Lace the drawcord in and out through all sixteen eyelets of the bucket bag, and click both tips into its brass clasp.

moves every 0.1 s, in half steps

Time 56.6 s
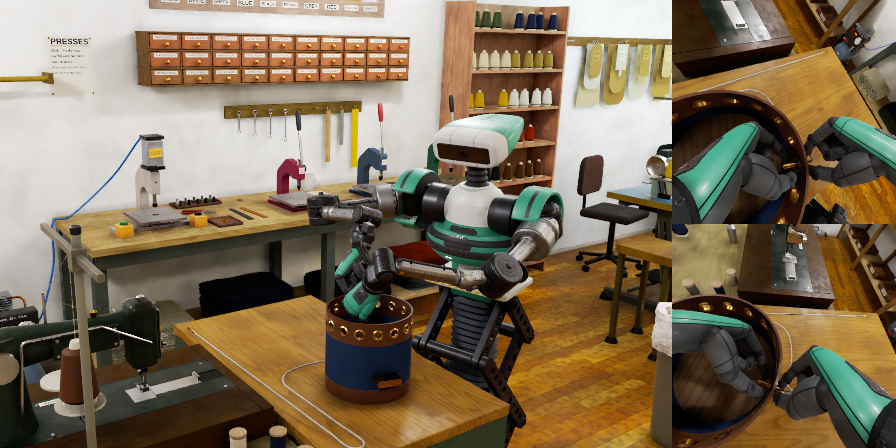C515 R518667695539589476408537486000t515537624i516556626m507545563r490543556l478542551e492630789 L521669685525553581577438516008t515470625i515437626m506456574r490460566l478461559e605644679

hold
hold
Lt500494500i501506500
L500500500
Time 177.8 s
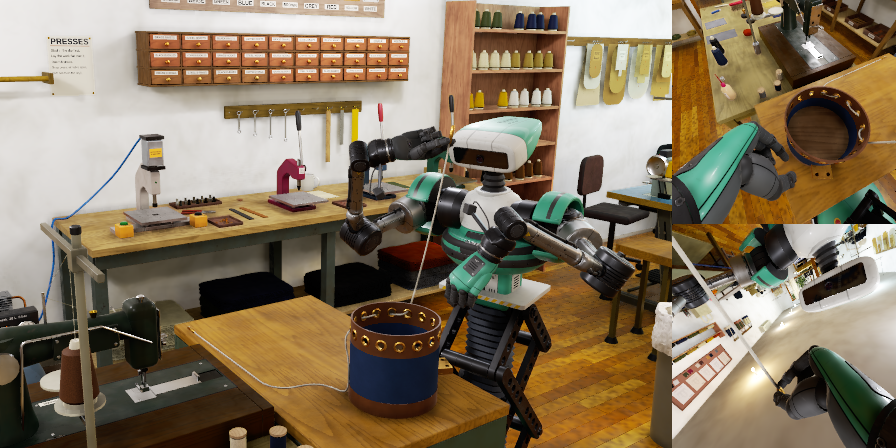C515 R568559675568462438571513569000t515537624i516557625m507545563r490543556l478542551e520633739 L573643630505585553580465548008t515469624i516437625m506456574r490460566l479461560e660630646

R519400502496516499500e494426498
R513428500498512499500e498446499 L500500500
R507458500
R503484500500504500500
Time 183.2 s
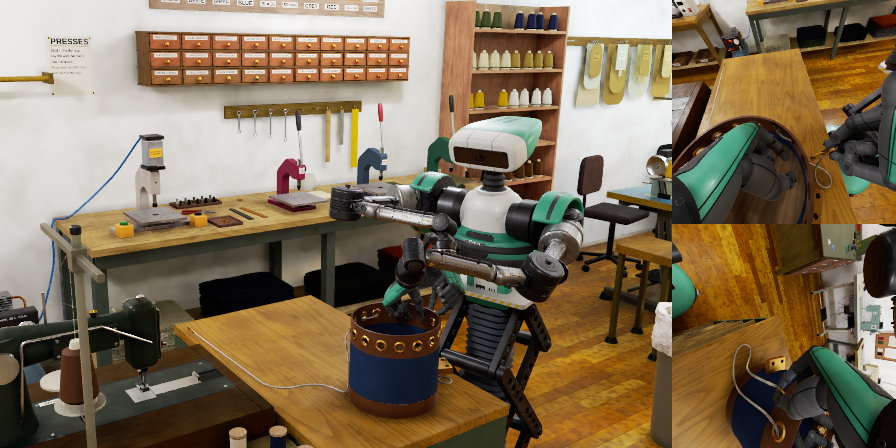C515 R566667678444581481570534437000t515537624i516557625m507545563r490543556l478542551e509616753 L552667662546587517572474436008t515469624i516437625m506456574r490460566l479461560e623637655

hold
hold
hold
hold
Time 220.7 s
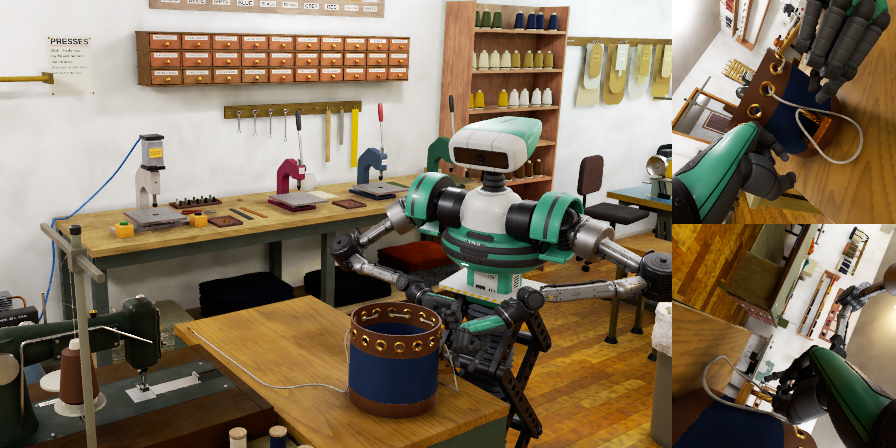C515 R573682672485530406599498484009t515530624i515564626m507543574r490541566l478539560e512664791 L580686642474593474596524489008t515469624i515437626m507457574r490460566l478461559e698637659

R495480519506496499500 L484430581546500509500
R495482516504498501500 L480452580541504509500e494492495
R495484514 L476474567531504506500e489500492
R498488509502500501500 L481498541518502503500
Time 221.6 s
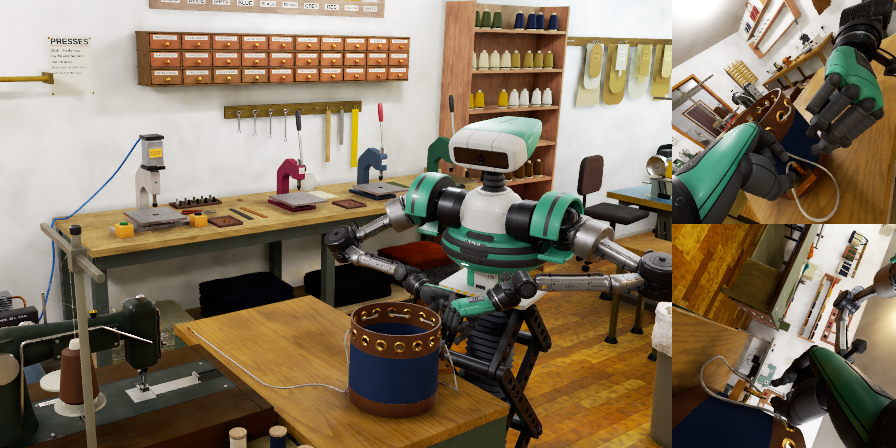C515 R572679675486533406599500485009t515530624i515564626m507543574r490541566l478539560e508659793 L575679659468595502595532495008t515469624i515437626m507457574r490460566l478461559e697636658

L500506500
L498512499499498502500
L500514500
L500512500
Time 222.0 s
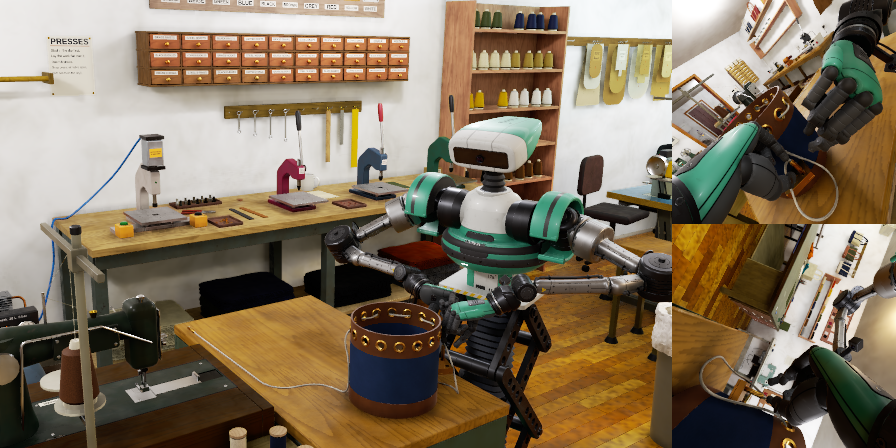C515 R572679675486533406599500485009t515530624i515564626m507543574r490541566l478539560e508659793 L575682659467595502594533495008t515469624i515437626m507457574r490460566l478461559e697637658

L500512500
L500514500
L500516500
L500520500
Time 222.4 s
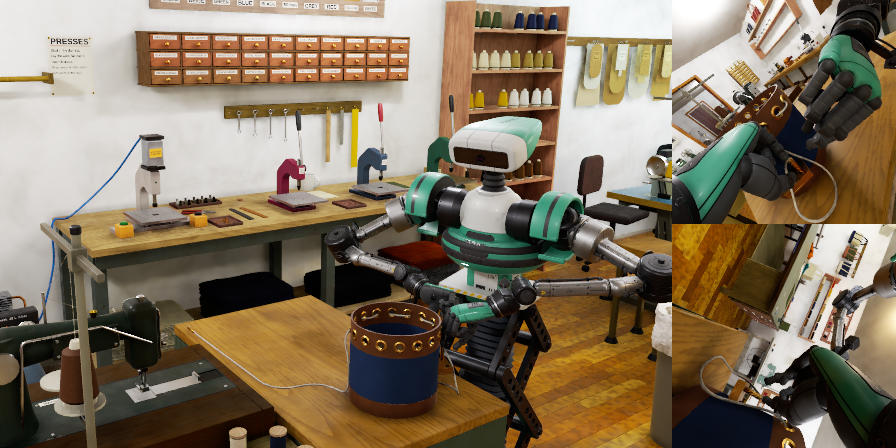C515 R572678675486532406599500485009t515530624i515564626m507543574r490541566l478539560e508659793 L575683660467594501594533495009t515469624i515435626m507456574r490460566l478461559e697637659

L501522498
L503522500i500503499
hold
hold
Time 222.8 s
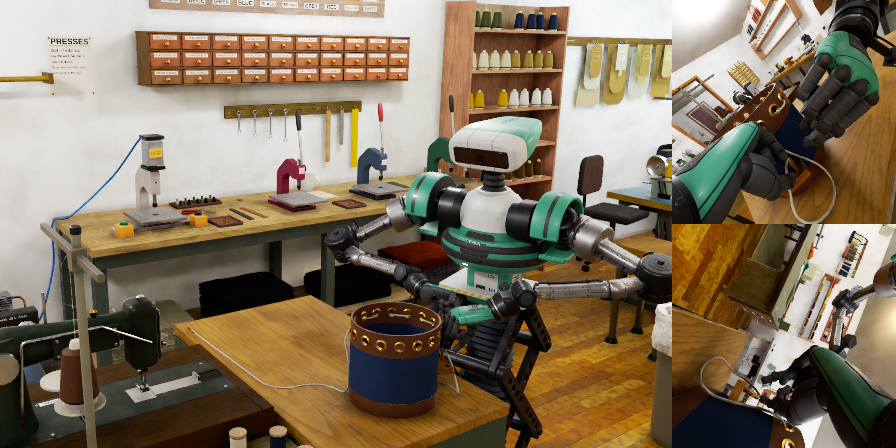C515 R572678675486532406599500485009t515530624i515564626m507543574r490541566l478539560e508659793 L575685660466594501594534495009t515469624i515435625m507456574r490460566l478461559e697638659

R498500499
Li501504500
Li501505500
L502514497
L502508497
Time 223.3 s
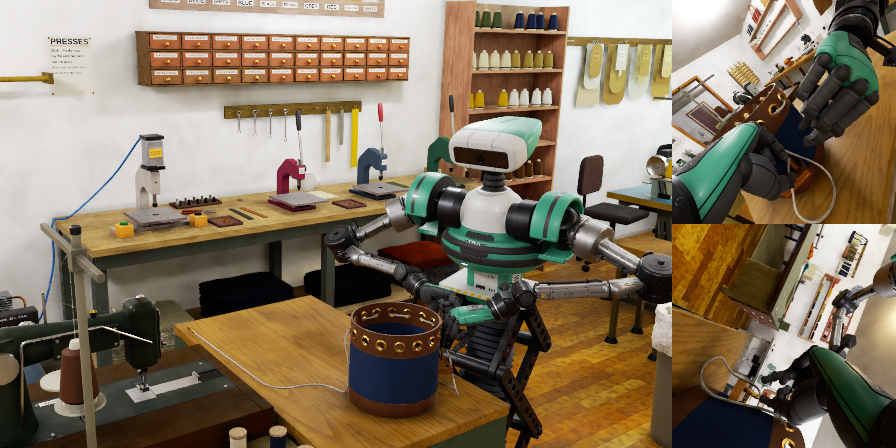C515 R572678675486532406599500485009t515530624i515564626m507543574r490541566l478539560e508659793 L575685660466594501594534495009t515469624i515435626m507456574r490460566l478461559e697638659

L502498497i500506499
L501488498
L501482498
L500476500i500503499
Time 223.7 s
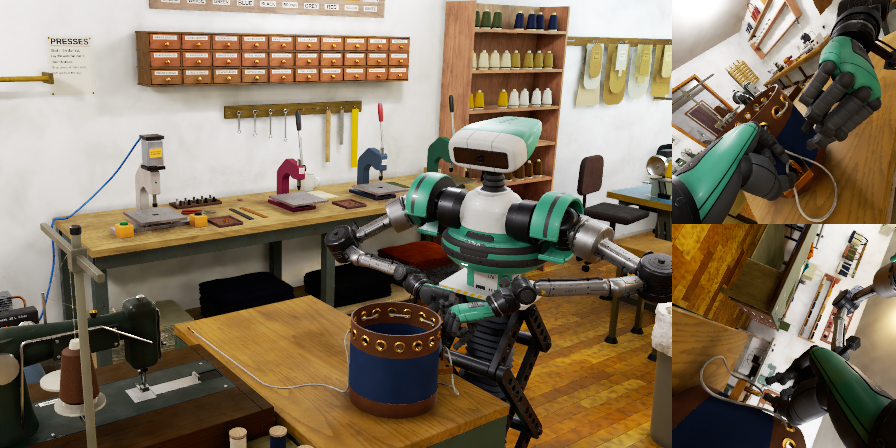C515 R572679675486533406599500485009t515530624i515564626m507543574r490541566l478539560e508659793 L575683659467594501594533495007t515469624i515439625m507456574r490460566l478461559e697637659

L502472501i500498500
L502478501i499497500
L500488500i499496501
hold
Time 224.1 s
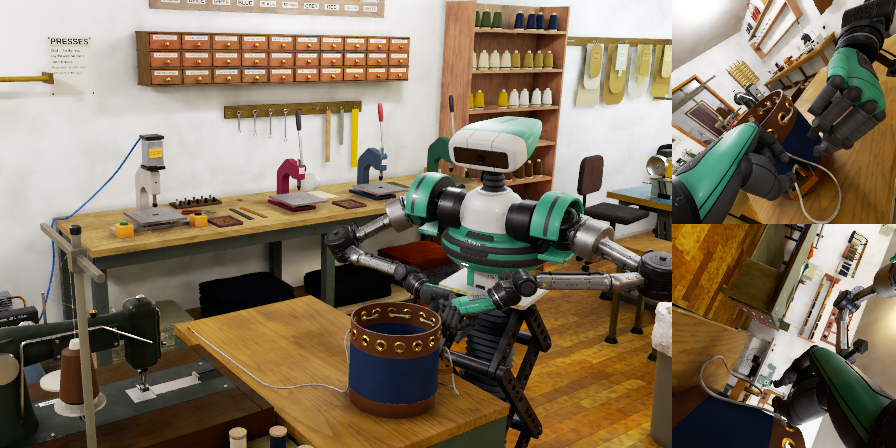C515 R572678675486532406599500485009t515530624i515564626m507543574r490541566l478539560e508659793 L575678659467595501594533495007t515469624i515438625m507456574r490460566l478461559e697636658

hold
hold
Rt500499501i500502500
Rt500490503i500512502m499501512r500500503l501500501
Rt500476503i502527502m498510532r499501525l502497513
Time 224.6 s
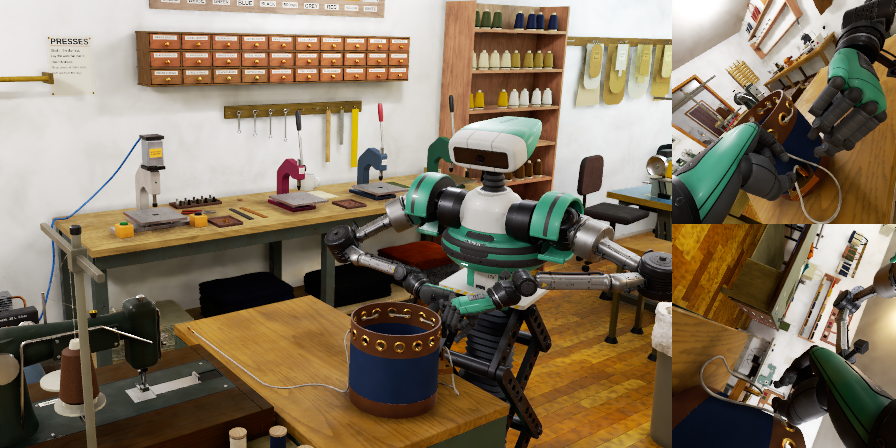C515 R572679675486533406599500485010t515529624i515565626m507543575r490541566l478539560e508659793 L575678659467595501594533495008t515469624i515437626m507456574r490460566l478461559e697636658

Rt500465499i502532499m497539547r497526551l499509538
Rt501468496i505529496m497559538r497553552l494539547
Ri505517496m499553519r498561531l491566529
Rm501527503r500539508l494557507
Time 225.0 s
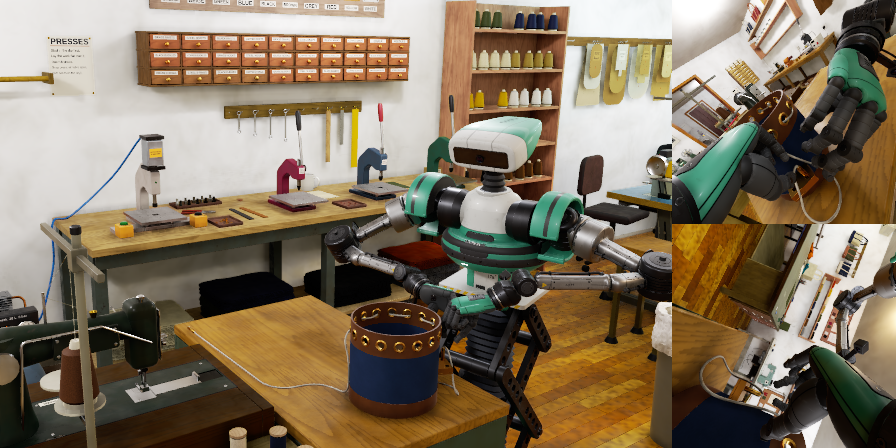C515 R572679675486533406599500485091t515492624i519600626m503596626r487585623l474572609e508659793 L575678659467595501594533495008t515469624i515437626m507456574r490460566l478461559e697636658

Rt500496499m501511499r501518498l498529495
Rr500510499l500509496
Rm500503500r500507499l500504498
hold
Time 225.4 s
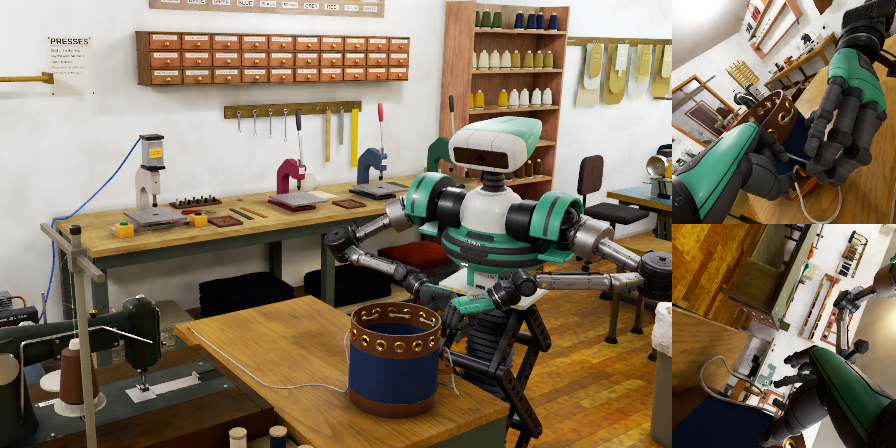C515 R572679675486533406599500485096t515488623i521604625m504606625r488606622l472603603e508659793 L575678659467595501594533495008t515469624i515437626m507456574r490460566l478461559e697636658

hold
hold
hold
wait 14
R506488492505500496500t500505501i500499500m500498500r500499500l500499500 L512494491504492495500
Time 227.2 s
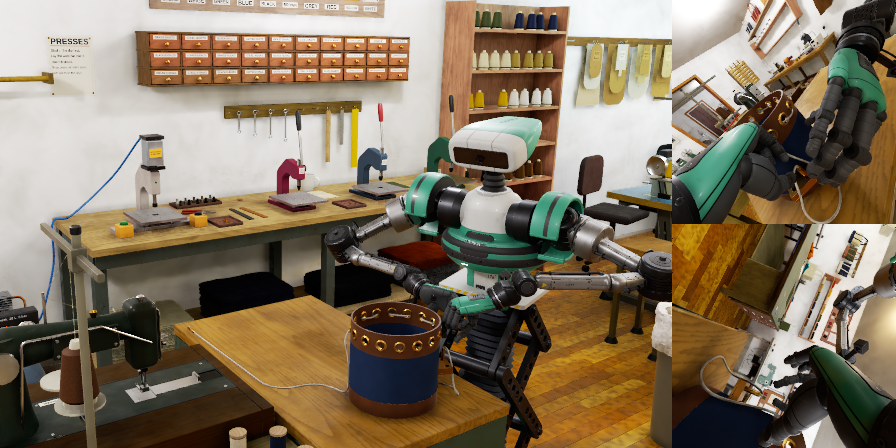C515 R572678675486533407599499485096t515488623i521604625m504606625r488607622l472604602e508659793 L575678659468595502595532496008t515469624i515437626m507456574r490460566l478461559e697636658

R511474478510502490500t500512501i500494500m500493500r500493500l501495503 L526486479509484492500
R520458460518504483500t500517501i500489500m500487500r500488500l501492504 L541472463516474489500
R527446448524506478500t500514500m500487500r500488500 L550464450521464486500
R528434443531508476500t500513500i500490499m500487500r500488500l500493503 L547460445523460483500
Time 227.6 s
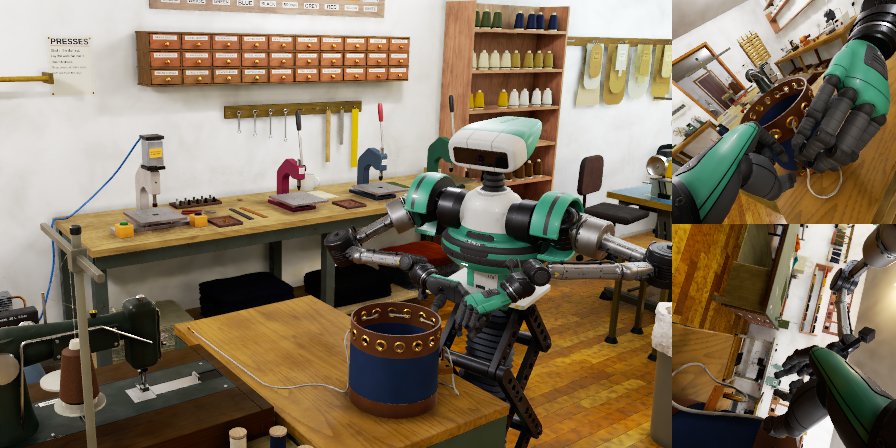C515 R577669666489548413598489481073t515505624i521592625m504593625r488594622l473597606e508657781 L584672651476597507595523520008t515469624i515437626m507456574r490460566l478461559e702630661

R522430441534512475500t500513500i500488500m500488500r500488500l500494503 L535460447525458481500
R510432440535514474500t500514500i500487500m500488500r500488500l500491503 L523462450525458481500
R500434440538518473500t500513500i500487500m500488500r500488500l500488502 L515466451525458481500
R486438442539520475500i500488500m500488500r500488500l500486501 L509468454523458483500
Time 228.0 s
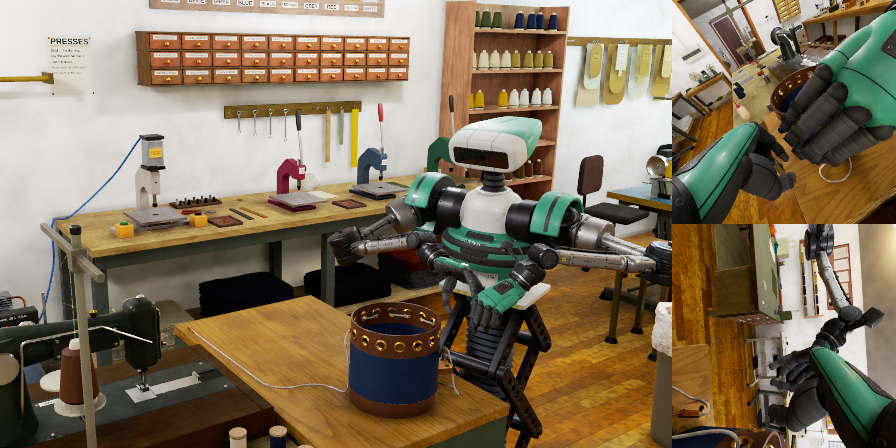C515 R579656654491572431591478465043t515520624i521577625m504578625r488580622l473584610e511651761 L589664641485597519586503551008t515469624i515437626m507456574r490460566l478461559e701629660

R476444442540524477500t500501500i500495500m500490500r500490500l500488500 L509472459524460485500
R464456442540526480500t500501500i500496500m500495500r500495500l500491500 L508476463522460487500
R456466442539528482500t500497500i500501500m500501500r500497500l500495500 L508478466520460487500
R448476440539530482500t500503500i500497500m500501500 L507478468518458489500
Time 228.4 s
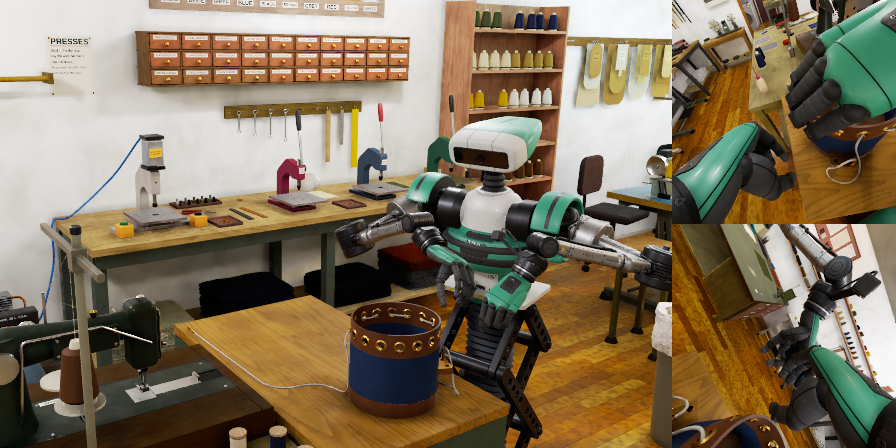C515 R571648643492590457579479442037t515521624i521573625m504573625r488572622l472574609e516641746 L591659633486594530566486573008t515469624i515437626m507456574r490460566l478461559e696630657

R444488442538532483500t500501500i500499500m500499500 L507480468519458492500
R441500442536534485500m500499500 L507484468519460492500
R441510445534536485500t500506499i500497500m500497500 L506486469516460492500e477494487
R446524449532538487500t500501500i500499500m499500500 L505488471513462492500
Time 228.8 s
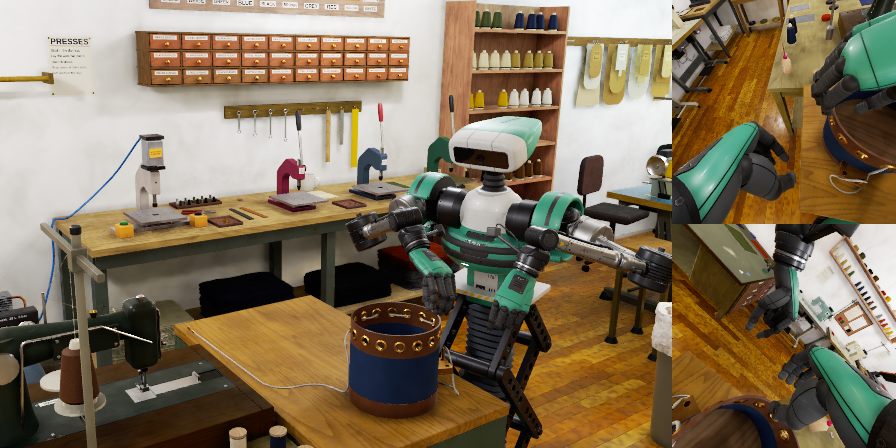C515 R559649632497599485559489420031t515524624i521570625m504571625r488571622l472573609e524632735 L593656627481591538540472587008t515469624i515437626m507456574r490460566l478461559e691630654

R448534456530536490500t500505499i500497500m500499500 L505488474513464492500
R460534467522528494500t500498500i500501500 L505492481511472496500
R473524477512520497500 L502492487507482498500
R486512489506512499500t500497501 L501496496502492497500
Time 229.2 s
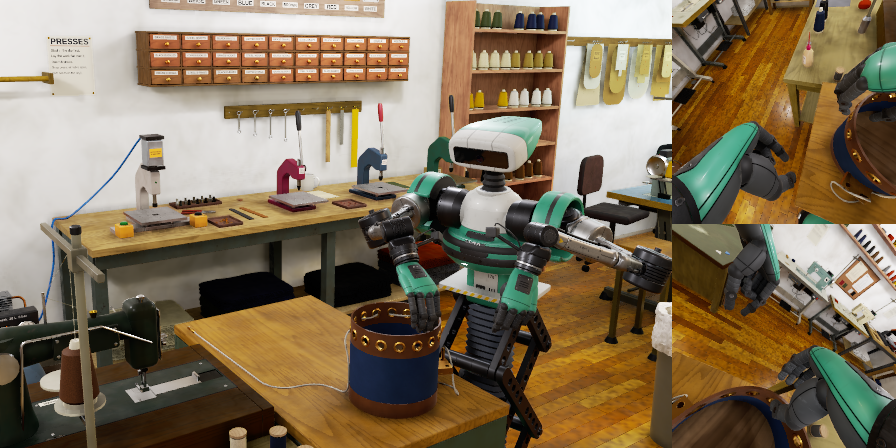C515 R552655626501600500543500410031t515524624i521570625m504571625r488571622l472573609e532628728 L593654623476588540523465591008t515469624i515437626m507456574r490460566l478461559e687630652

hold
hold
hold
R498510499t500503500i500498500m500498500r500497500l500497500
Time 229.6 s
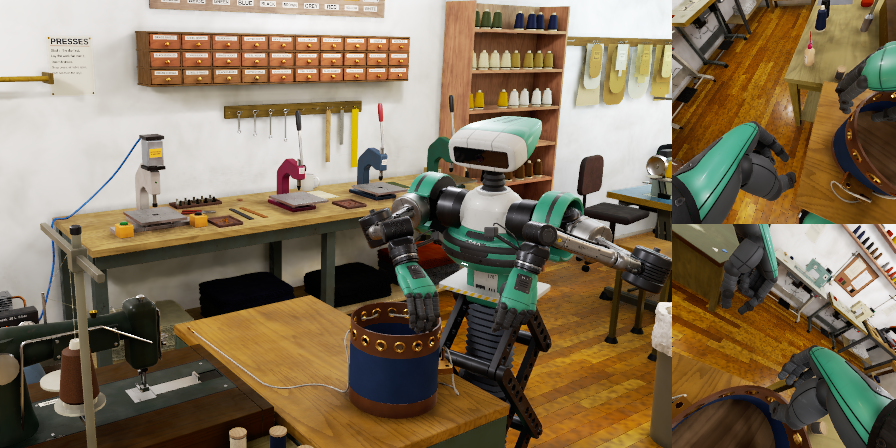C515 R551655626500600500542500409033t515523624i521570625m504571625r488571622l472573609e532628728 L593654623477589540523465591008t515469624i515437626m507456574r490460566l478461559e687630652

R500520497t500506500i500496500m500495500r500495500l500495500
R500532500i500496500r500495500
R502536501t500505500i500496500m500495500r500495500l500495500
R499532502t500505500i500496500m500495500r500495500l500494500
